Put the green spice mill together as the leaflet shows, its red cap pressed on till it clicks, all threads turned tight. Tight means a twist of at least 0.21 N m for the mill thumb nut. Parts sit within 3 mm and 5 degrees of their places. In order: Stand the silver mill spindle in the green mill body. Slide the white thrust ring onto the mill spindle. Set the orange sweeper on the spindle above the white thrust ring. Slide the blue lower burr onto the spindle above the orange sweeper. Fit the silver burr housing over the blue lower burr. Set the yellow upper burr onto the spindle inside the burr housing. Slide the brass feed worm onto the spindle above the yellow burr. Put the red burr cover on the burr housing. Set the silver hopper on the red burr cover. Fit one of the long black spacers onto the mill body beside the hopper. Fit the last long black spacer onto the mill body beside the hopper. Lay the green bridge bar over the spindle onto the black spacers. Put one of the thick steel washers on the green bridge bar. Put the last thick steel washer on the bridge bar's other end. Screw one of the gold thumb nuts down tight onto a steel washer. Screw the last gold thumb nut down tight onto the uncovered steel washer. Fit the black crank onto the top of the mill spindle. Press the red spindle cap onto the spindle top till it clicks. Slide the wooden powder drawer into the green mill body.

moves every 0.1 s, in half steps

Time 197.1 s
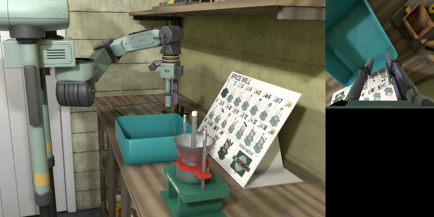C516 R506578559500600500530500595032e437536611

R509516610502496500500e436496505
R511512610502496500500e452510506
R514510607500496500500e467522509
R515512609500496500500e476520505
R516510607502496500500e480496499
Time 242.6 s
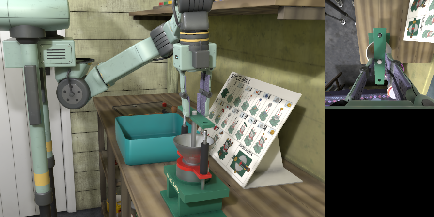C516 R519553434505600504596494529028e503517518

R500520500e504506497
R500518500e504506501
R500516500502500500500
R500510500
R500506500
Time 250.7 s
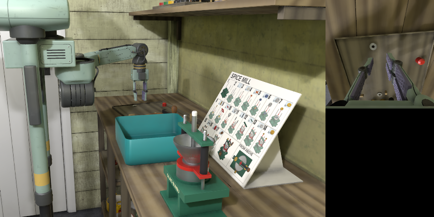C516 R468600671500600499593500538034e401551612

B498503500
B492509500
B486516500
R498500502500498500500 B484519500
B488514500
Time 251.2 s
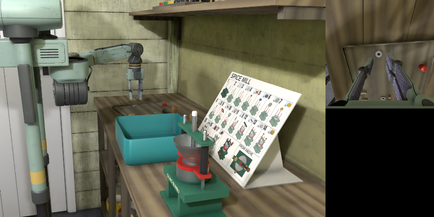C516 R461600676500600500592500538034e395551616

hold
hold
R502500498
hold
hold
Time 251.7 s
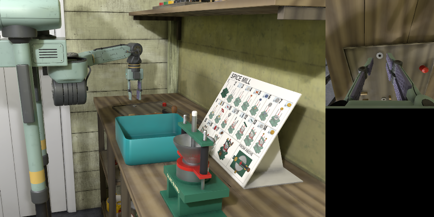C516 R460600676500600500592500538034e393551617

hold
R500516500
R498532502
R498540502
R498536502
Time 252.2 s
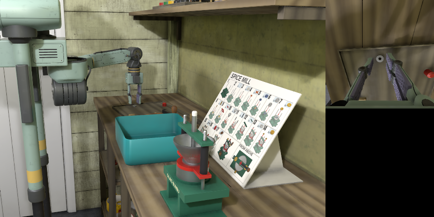C516 R460606676500600499592500539034e393554617

R498526500
R500518500
hold
R500506500
R500504500502500500490
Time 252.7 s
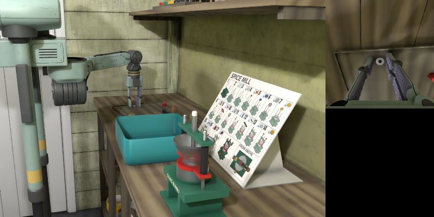C516 R460609676500600500592500539034e392557617

R500504500500500500490
R500504500500500500477
hold
hold
hold
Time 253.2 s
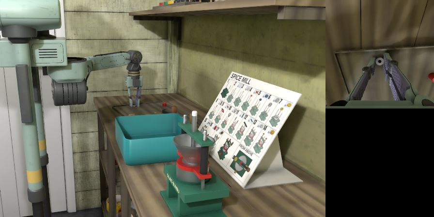C516 R460610676500600500592500539020e392557617

hold
hold
hold
hold
R502486500
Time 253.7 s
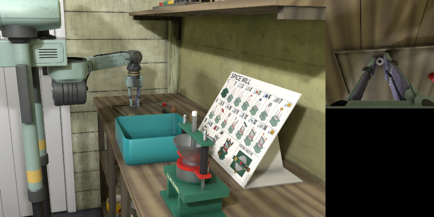C516 R460609676500600500592500539019e392557617

R501468494e500474498
R505452475500496500500e491470495
R508452453500494500500e483472492
R512462428500490500500
R515474405498488500500
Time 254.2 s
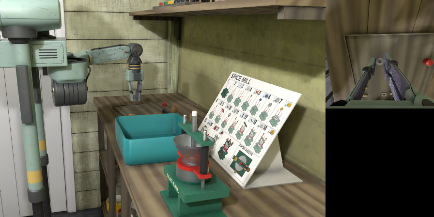C516 R462599664500600501590499544019e388551615

R518476393498486500500e468486486
R520478394498486500500e474482487
R520476392498486500500e483484490
R520476394496486501500e487484492
R522474392498486500500e493478493
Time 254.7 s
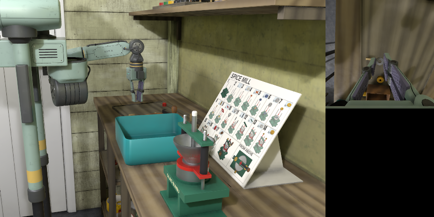C516 R467593636500600501584500555019e381547612

R520472394498486500500e499474494
R522470392498484500500e503474496
R522470396498486498500e510472497
R524472394498486498500e516468498
R524470394498486500500e524464501
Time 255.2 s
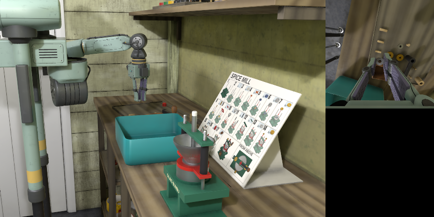C516 R473585608500600501576499565019e383539611

R524470396498486500500e530460500
R524472396498486500500e534458499
R524472394498486500500e542456498
R526470394498486500500
R528470393496486499500e564482512
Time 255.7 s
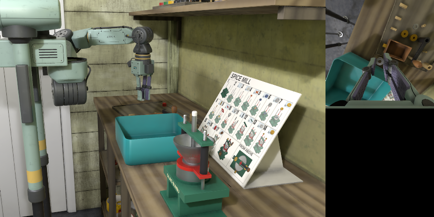C516 R479578581499600501567499574019e393527610

R528470393496486499500e572486512
R526472396498486500500e586490513
R526470394500486500500e600492511
R528470393498486500500e607492504
R530470393498486500500e614486495
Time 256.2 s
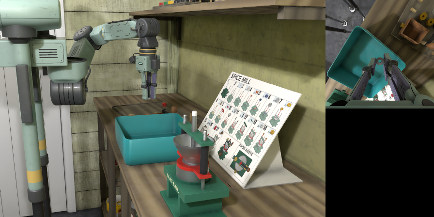C516 R485570553500600501557500582019e416524612

R529472397498486500500e617490486
R529472397498486498500e616488476
R528472395498486498500e622492465
R528472395498486500500e627498457
R530472397498484500500e624498445
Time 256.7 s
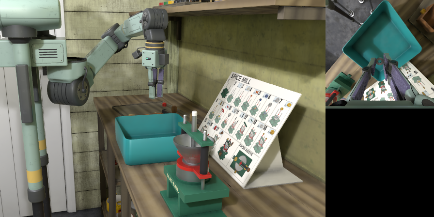C516 R493563526499600500546500589019e448521605

R530472397500484500500e614492434
R530472395500486498500e607492425
R529472397500486498500e598498422
R530472397498486498500e587494414
R532474397498486498500e580496408
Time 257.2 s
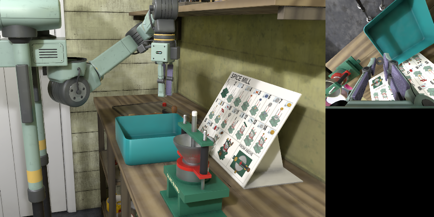C516 R501555498500600501533499594019e476519584

R531474399498486500500e568496406
R533474399500486500500
R533474399500486498500e547488399
R534474394498486498500e546498395
R534478396498486498500
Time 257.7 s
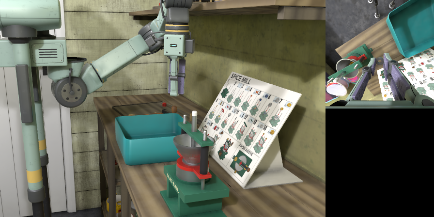C516 R509548471499600500521500598019e491517557

R535480398500486498500
R535482398500486498500
R537486398498486498500
R539490398498486498500e499494391
R539492398498486498500e493496386
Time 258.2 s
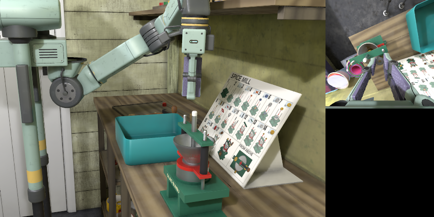C516 R518544444498600501508499600019e494515527

R538494396499486496500e486504379
R537500400499486496500e479514378
R535506413500488498500e475520388
R527514432498490498500e478520412
R519528459e492516455
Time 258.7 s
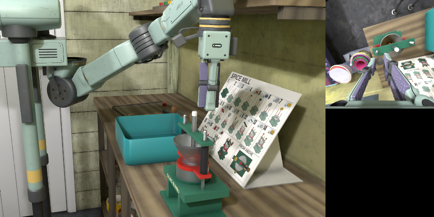C516 R526546421499600500497500600019e489518496

R512536482499498496500
R507530495
R504520499
R500510502
R500506502
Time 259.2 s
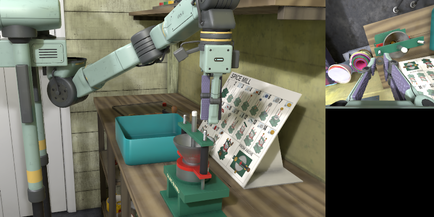C516 R527551420500600501496499600019e490521496

hold
hold
hold
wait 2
R490508499
R482518498500500502500
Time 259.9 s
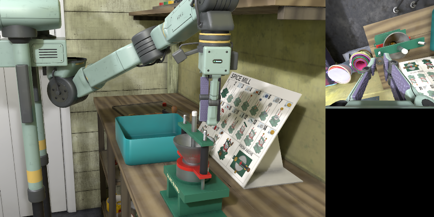C516 R525553420500600500496500600019e490521497

R484520498
R490520497
R494516499
R498514500
R500508500498500500500
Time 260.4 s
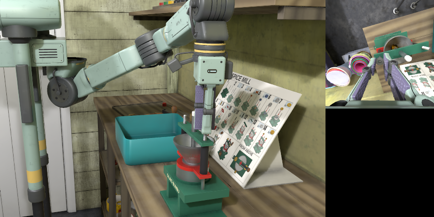C516 R523557419499600500496500600019e492523499

R500506500
hold
hold
hold
R500508500
R500516500
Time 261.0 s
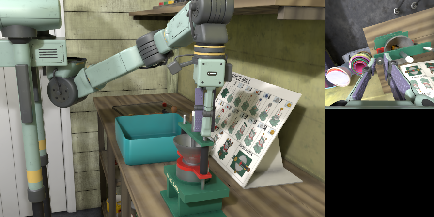C516 R523559419499600500496500600019e493523500

R500520500
R500516500
R500508500
R500504500500500500514
hold
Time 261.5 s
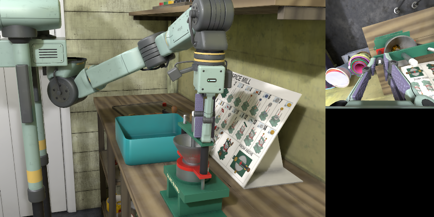C516 R523562419499600500496500600021e494525501

hold
hold
hold
hold
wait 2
R500482500
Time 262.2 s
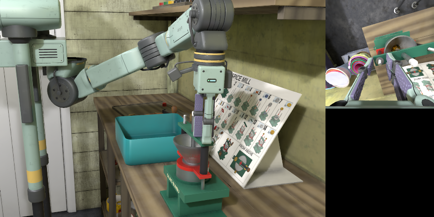C516 R524562419499600500496500600034e494525501

R500460500
R498434500e475468477
R499422506500498500500
R495432521500496500500
R488458542500492500500
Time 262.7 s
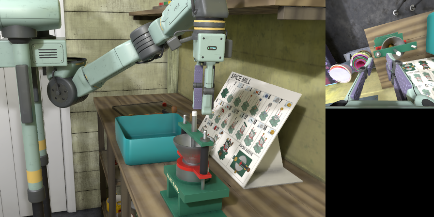C516 R522545422499600500494500600034e489518498

R479484571502486500500
R474500594502482500500
R470510607500478500500
R468514609500478502500e519504627
R470518607500478502500e508506620
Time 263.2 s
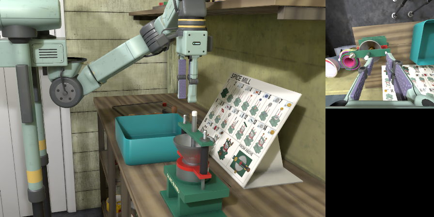C516 R515546447500600500477500597034e494515527

R472522607500480502500
R470524607500480502500
R472526607500478502500
R474530606502478502500e474508608
R474530606502480502500e466510608
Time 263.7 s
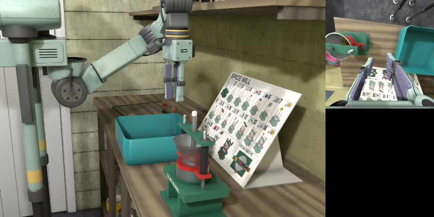C516 R508553475501600500459501591034e491518557

R474530604500480502500e461516602
R476530604500480502500e457524601
R476532606500480502500e451526597
R476532606502480502500e446528592
R478532604502478502500e439530589
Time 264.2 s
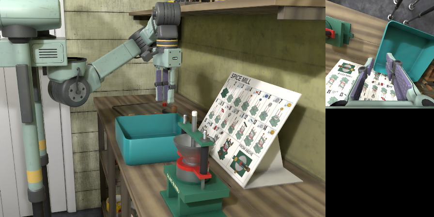C516 R502561503501600500443501582034e479523584

R478532606500478502500e423522587
R478532608500480502500e414522582
R480530608500480502500e415530574
R482530605502480502500
R482530603502480502500e407528559
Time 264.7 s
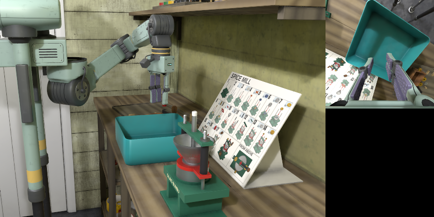C516 R497569531500600500429500570034e457532606

R482532603502480500500e396522552
R482532607500480500500e381506542
R482530607500480502500e387508531
R484530605502480502500e392502521
R486532605502480500500e399502512
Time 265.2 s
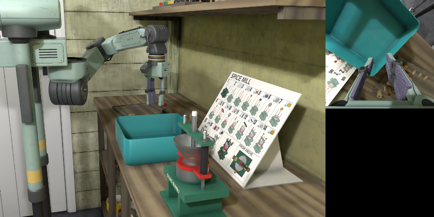C516 R492577559499600499417500556034e428536616

R486530605502480500500e407514511
R486530607502480500500e422530508
R486532609502480500500e430528503
R488530605502480500500e430498493
R488530605500480500500e438492490
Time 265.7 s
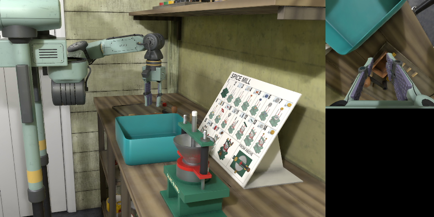C516 R489586587499600500408500540034e406540617

R488530607502480500500e451508495
R490532608502480500500e464522499
R492530604502480500500e474522500
R492530606502480500500e482522500
R493528598502482500500e490520501
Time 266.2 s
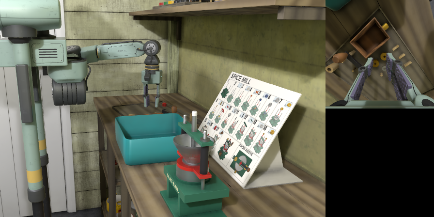C516 R486594615500600499403500522034e397544617

R492526590502482500500e492516501
R494522573502486500500e494512501
R497518549502492500500
R501514524502496500500
R503512510
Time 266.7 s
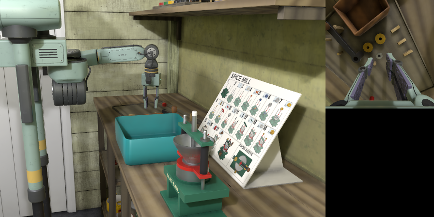C516 R485599629500600500401500513034e396548617

R502508502
R500504500
hold
hold
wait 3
R502516500
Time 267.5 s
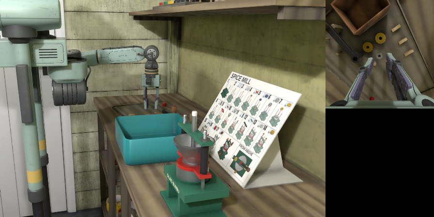C516 R485600629500600500401500513034e396548617

R504532499
R504540499
R502538500
R500528500e496510501
R500518500e498504500
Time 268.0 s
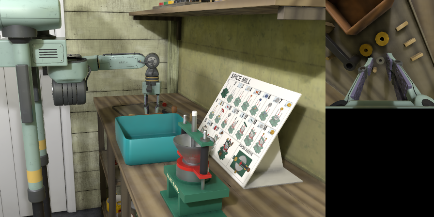C516 R485609629500600500401500513034e396553618

R498510500e500502500
R500506500
R500504500500500500490
R500504500500500500490
R500504500500500500490
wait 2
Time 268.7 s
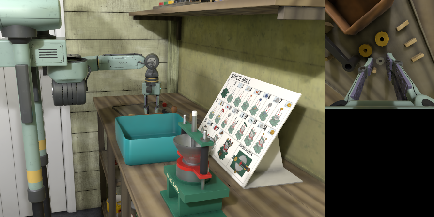C516 R485609629500600500401500513033e396553618

hold
R500504500500500500479
hold
hold
hold
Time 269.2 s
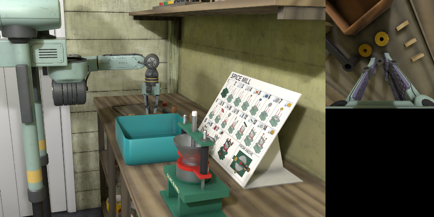C516 R485610629500600500401500513020e396553618

hold
hold
hold
hold
R500484500
R501464496
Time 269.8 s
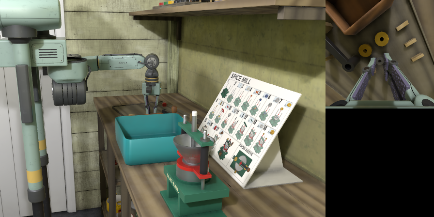C516 R485609629500600500401500514019e396553618

R504444483500502500500
R507438465500508500500e510464497
R512446436498514500500e512464496
R516456411498520500500
R519462399500524500500
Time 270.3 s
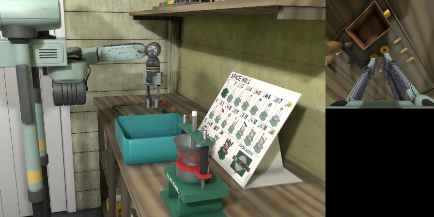C516 R488595617500600500403500522019e398545617

R520464392500524502500
R520466390498524502500e539476503
R520468392498524500500e542472500
R520470392498524500500e546472500
R520472392498524500500e556476498
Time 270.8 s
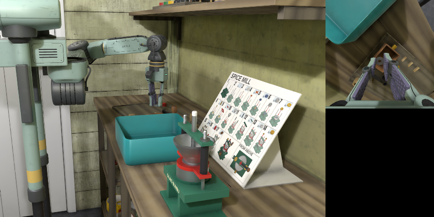C516 R493586589500600501410499543019e408538617

R521470388498526500500e562474498
R520472392498524500500e568472493
R520472392498524500500e575470488
R520472394498524500500e578470483
R520472392498524500500e584470477
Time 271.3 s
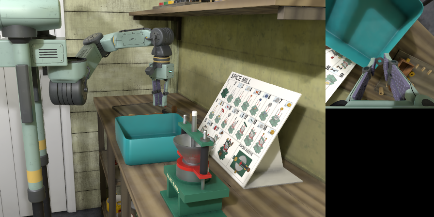C516 R498578560499600501422499562019e427530614

R520472390498524500500e587468470
R520474392498524500500e590474466
R522472392498524498500e604496464
R521472390498524498500e609500455
R520472392500524500500e595484445
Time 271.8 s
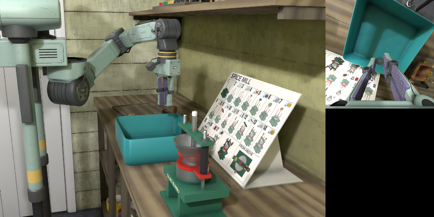C516 R503571530500600500438500578019e454525604

R520472394500524500500e596490437
R520472392498526498500e602504430
R520472392498524500500
R520472392500524500500
R520470390500524498500
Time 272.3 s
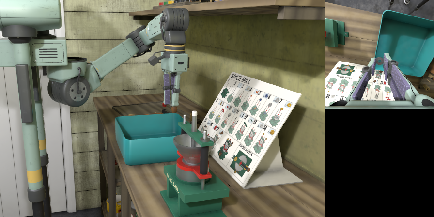C516 R508563502499600501457499590019e478522584

R520470392498524498500e566498408
R520472394498524498500e568510402
R520472392500524500500
R520472394500524498500
R518472395498524498500
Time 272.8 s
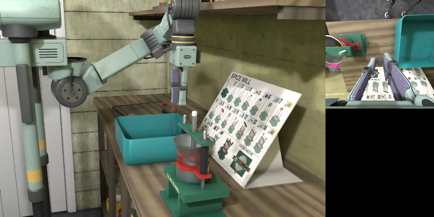C516 R513555473499600501478499598019e493520557

R518472397498524498500
R519474403500522498500e513490399
R514482423500518498500e503490421
R511490448498512498500
R509502475498506498500
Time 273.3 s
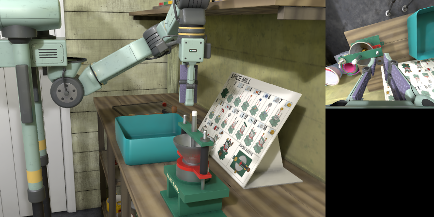C516 R517550451500600501495499600019e496519533

R505510491
R500510498
hold
R500502500
hold
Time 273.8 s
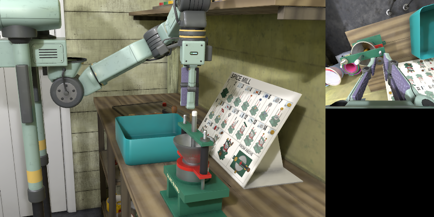C516 R517551450500600500496500600019e497520533

hold
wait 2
R492508501
R484516502
R484520500
R490518499
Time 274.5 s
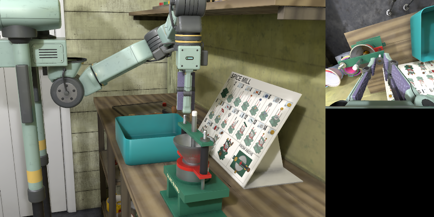C516 R514555450500600500496500600019e497521534

R496516501
R498514500
R500510500
R500506500
hold
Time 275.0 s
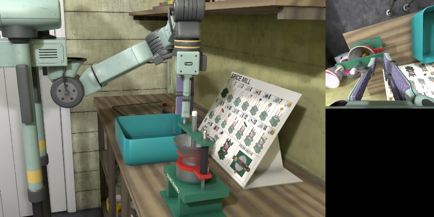C516 R514557450500600500496500600019e498522535

hold
hold
R500508500
R500516500
R500520500
R500514500
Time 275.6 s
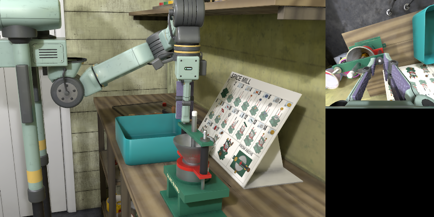C516 R514561450500600500496500600019e499524535

R500508500e498496502
R500504500500500500514
R500502500
hold
hold
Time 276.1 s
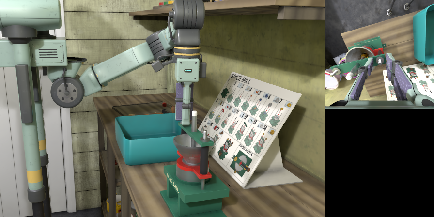C516 R514561450500600500496500600034e499523536

hold
hold
R500482500
R500464502
R497450510
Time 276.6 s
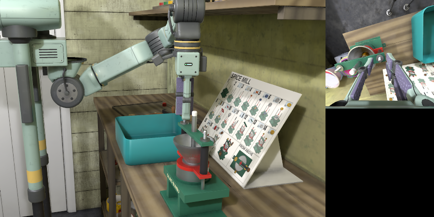C516 R514556450500600500496500600034e498522535

R495450523500498500508
R491466550500496500500
R486488577500496500500e486492575
R483506595500494502500e483500595
R480514604500494502500e479510602
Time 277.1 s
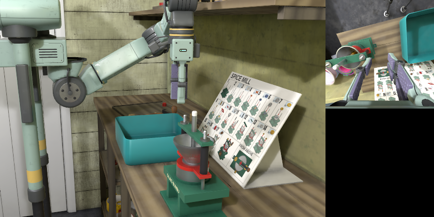C516 R511551468500600500492500600042e495519549

R478520608500494502500e476520604
R478524608502494502500e470524603
R480526604502494500500e465526598
R480530606502494500500e461532596
R480532608500492502500e454538595
